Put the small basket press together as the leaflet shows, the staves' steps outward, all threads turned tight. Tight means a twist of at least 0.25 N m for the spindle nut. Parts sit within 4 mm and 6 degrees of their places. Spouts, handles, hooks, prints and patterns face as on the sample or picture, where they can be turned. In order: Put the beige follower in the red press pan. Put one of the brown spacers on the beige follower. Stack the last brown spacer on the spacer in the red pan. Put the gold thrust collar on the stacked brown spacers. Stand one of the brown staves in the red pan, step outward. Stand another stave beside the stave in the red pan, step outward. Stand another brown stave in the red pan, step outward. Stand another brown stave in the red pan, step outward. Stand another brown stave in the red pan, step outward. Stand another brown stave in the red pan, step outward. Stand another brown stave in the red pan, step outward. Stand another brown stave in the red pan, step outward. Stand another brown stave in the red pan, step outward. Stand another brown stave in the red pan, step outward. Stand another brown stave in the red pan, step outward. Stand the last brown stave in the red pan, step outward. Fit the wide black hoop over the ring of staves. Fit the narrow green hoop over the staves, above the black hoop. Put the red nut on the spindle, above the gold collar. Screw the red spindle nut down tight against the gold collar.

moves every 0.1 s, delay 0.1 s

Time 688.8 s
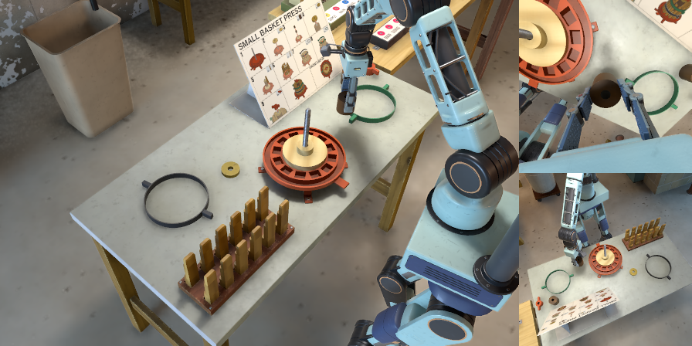C549 R562742539499600502493498600052e577621465

R473455473
R468461468
R465467465
R462470463
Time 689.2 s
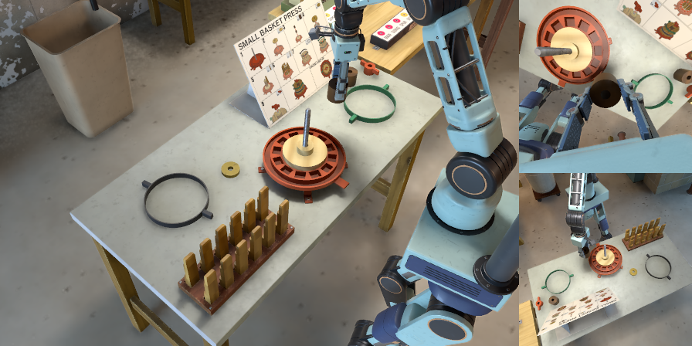C549 R550724526499600502493498600052e580612451

R463476464
R464480465
R472489472
R482498482
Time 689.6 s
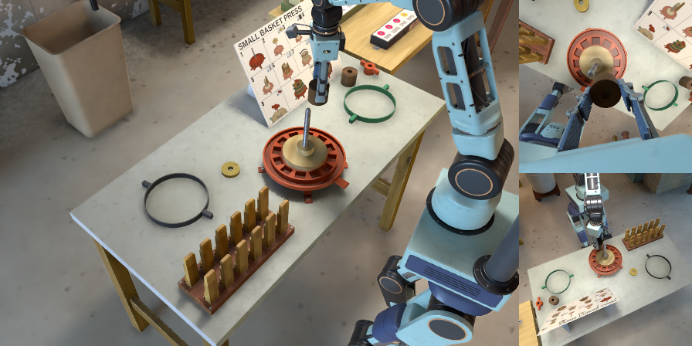C549 R534714510499600501493499600052e580609442

R491503491
hold
hold
R500500500
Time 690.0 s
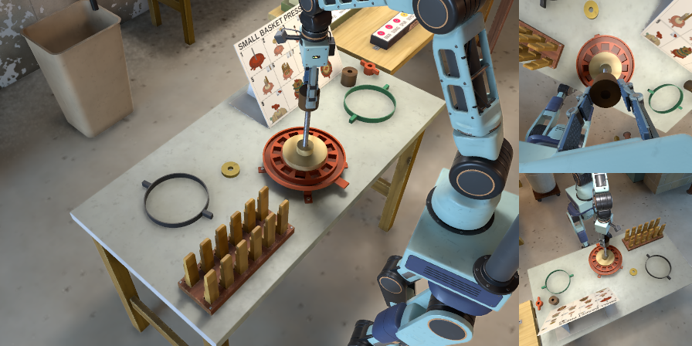C549 R531714506499600501493499600052e580609441

hold
R500503500
R501509501
R501514501
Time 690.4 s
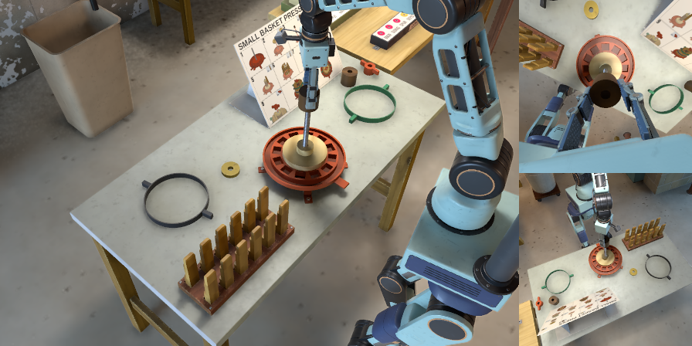C549 R531716506499600501493499600052e579609442

R501516500
R500522500
R500532500
R499542500
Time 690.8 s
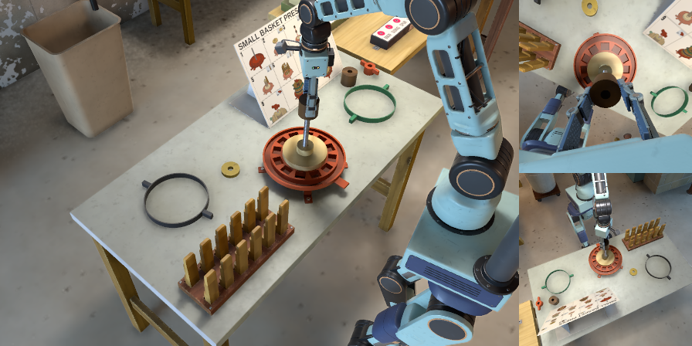C549 R531726507499600501493499600052e576612445

R500549500e479515512
R500550500
R500545500
R501533500
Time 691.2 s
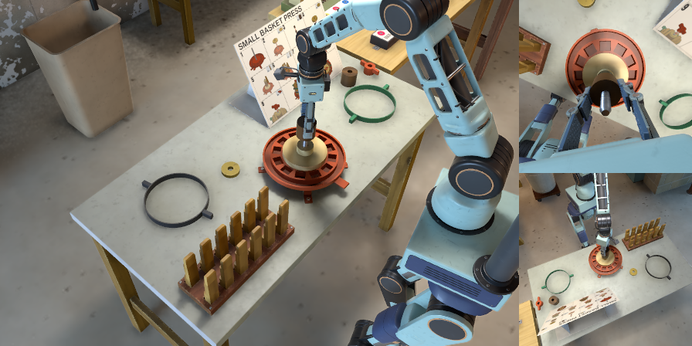C549 R531747507500600501493499600051e567619451

R500522499
R500512500
hold
hold
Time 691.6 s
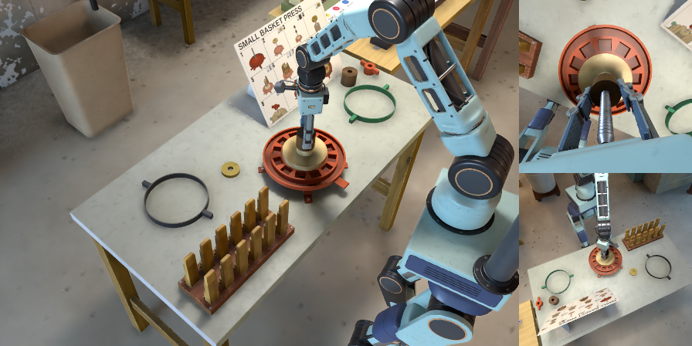C549 R531754507499600501493499600051e564622453

R500501500500500500527
hold
hold
hold
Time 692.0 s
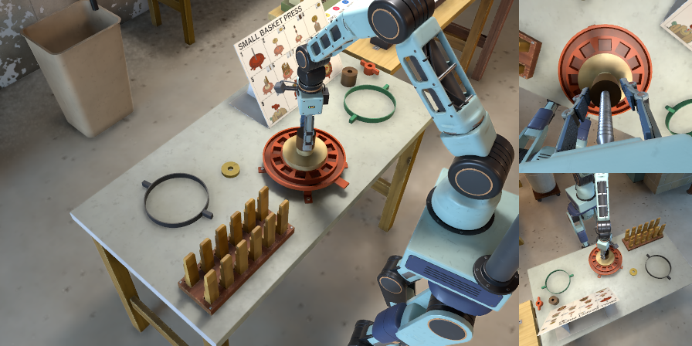C549 R531754507499600501493499600076e564622453

hold
hold
R500498500
R500490500
R501481500
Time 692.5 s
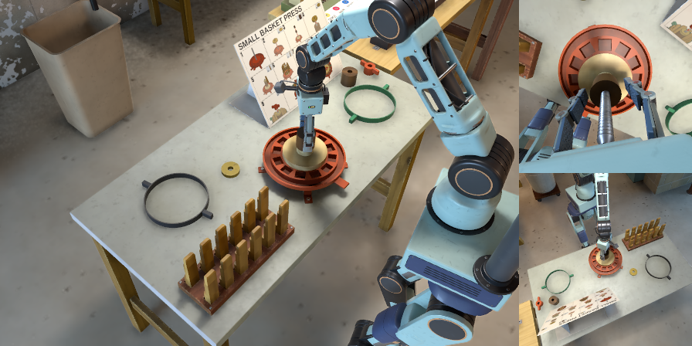C549 R531753507499600501493499600078e565621453

R508478502500504501500
R519482506500509503500
R537490511500516505500
R550497515500522506500
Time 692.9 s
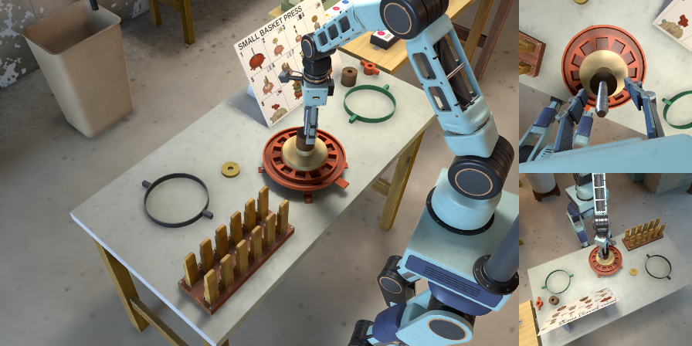C549 R537745508496600501502499600078e573615451

R556504519500523506500
R555509524501522506500
R548512534502521505500e515505523
R540513544502521505500e508511528
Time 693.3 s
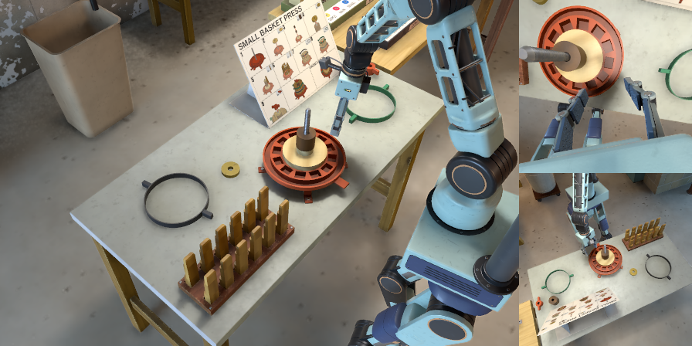C549 R560747518487599505535500594078e583614459

R530515552503522505500
R523515556504524505500
R515514559505524504500
R509513561505522504500
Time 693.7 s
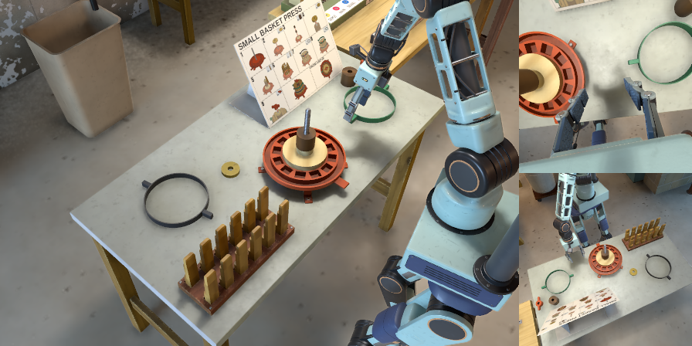C549 R573753542483598514565501576078e584623473

R505514561505521504500
R504514562506520503500
R502513563506520503500
R502513563506520502500
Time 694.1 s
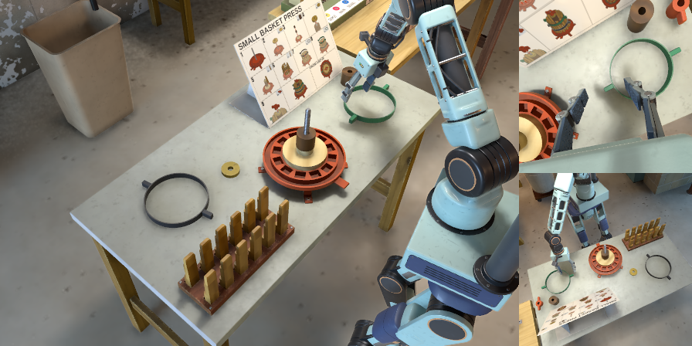C549 R575759569484595525585501552078e582637486

R503513562506520502500
R503513562507519502500e487547521
R503512560507519501500e488551520
R501511556506518501500e493552518
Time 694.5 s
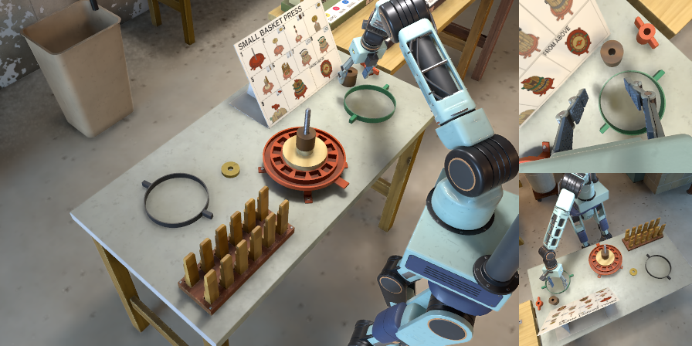C549 R577765595490593536597501525078e577658496

R500508542505513501500
R500505526504508500500
R499501512
R497500504502501500500
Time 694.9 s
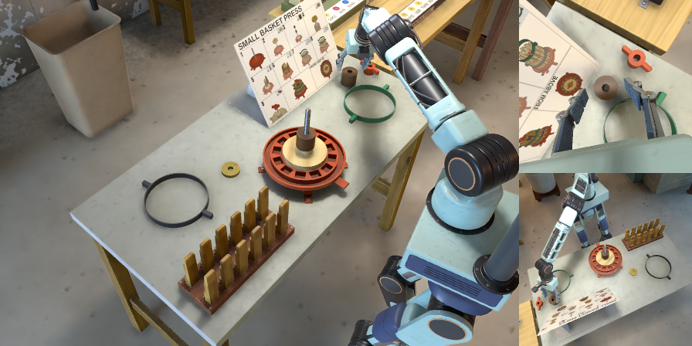C549 R578768611496591541600501508078e577671501

hold
hold
hold
R500500500
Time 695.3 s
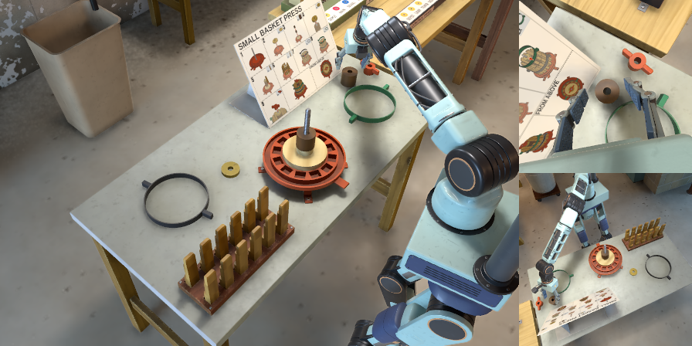C549 R577768611496590543600501508078e576671500

R500503500
R500508500
R500515500
R500519500500499500500
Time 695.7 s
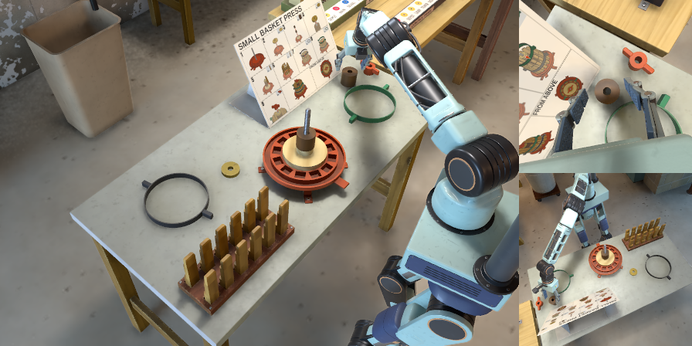C549 R577772611496590543600501508078e577673501

R500520499
R500517500
R500511500500500500460
R500504500500500500460
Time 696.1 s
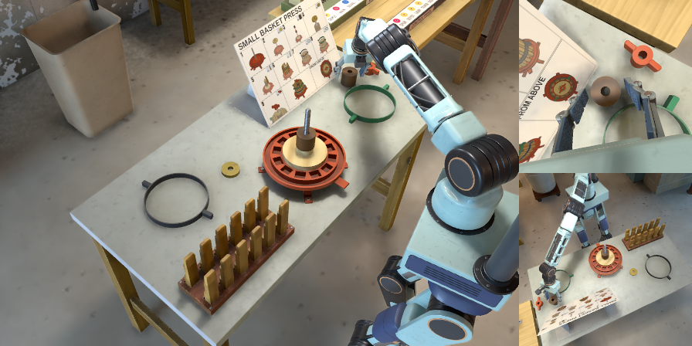C549 R577779611496590542600501509078e577678502

R500500500500500500460
R500500500500500500460
R501500500500500500460
R500500500500500500490
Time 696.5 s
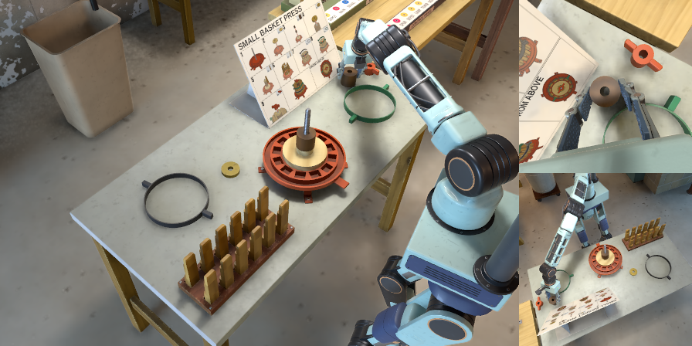C549 R577779611496590543600501509055e577677502

R500497500500500500490
R500491500500500500490
R498483495500501500500
R493475486500502499500
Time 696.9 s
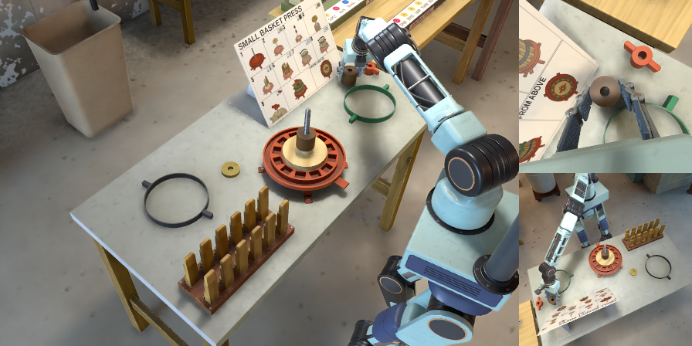C549 R577775610496590543600501508055e577674501

R487469474500504499500
R482466462500506500500
R479466453499507500500e466456461
R478467450499508499500
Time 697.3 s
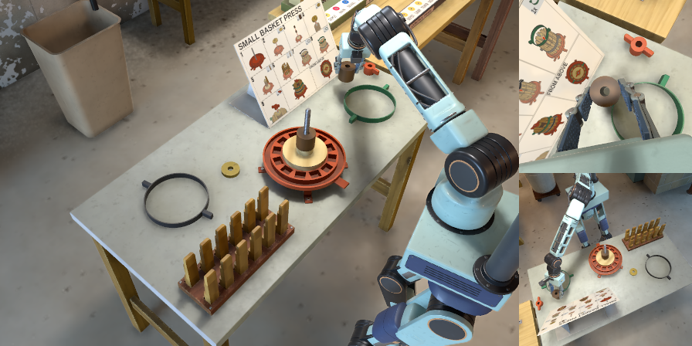C549 R570761595499590543600501501055e566655488

R477468450499508499500
R477470450499508500500
R477471450499508500500
R477471449499507499500
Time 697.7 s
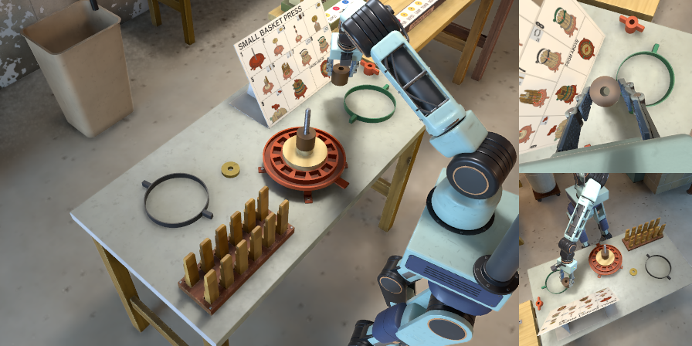C549 R560748573503590543599502489055e554641467

R477470450499507499500
R477470450499507500500e481485444
R477471450500507500500
R476471450500507499500
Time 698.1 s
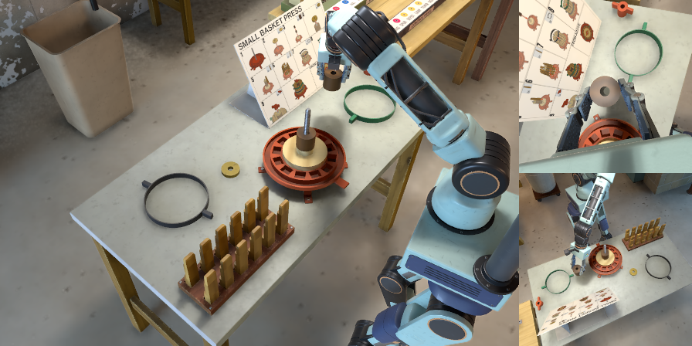C549 R551736551507590542598502479055e548633443

R476470450499507499500
R477470450499507499500
R477471450500508500500
R476471449500509500500e498503446
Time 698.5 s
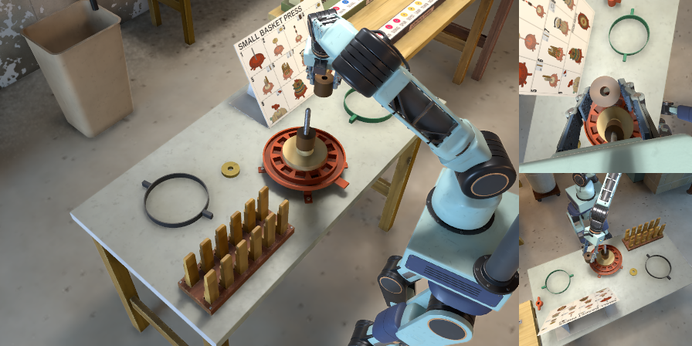C549 R541723529512590541595502469055e547629419

R477473450499508499500e499507450
R477477453499508499500
R481485462500506499500
R487495474500504500500
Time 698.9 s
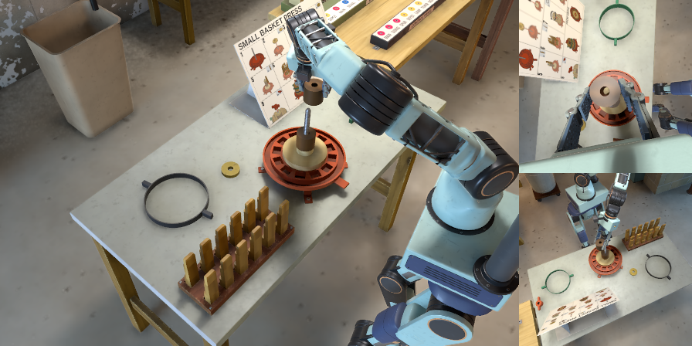C549 R533714509516591539591501459055e548632400

R493501487500502500500
R498502496
hold
hold
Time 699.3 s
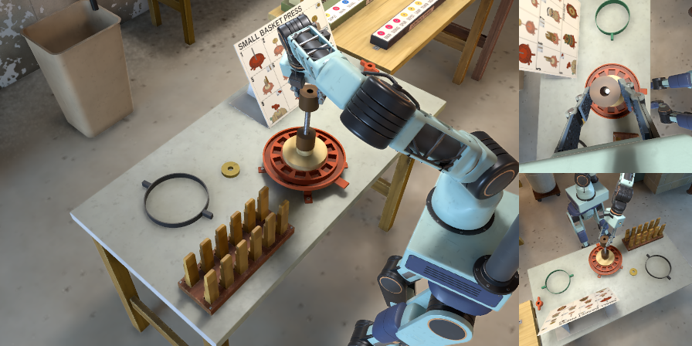C549 R531714505517591539590501457055e548633397

hold
R499505500
R499511501
R500515501
R500518500499500500500
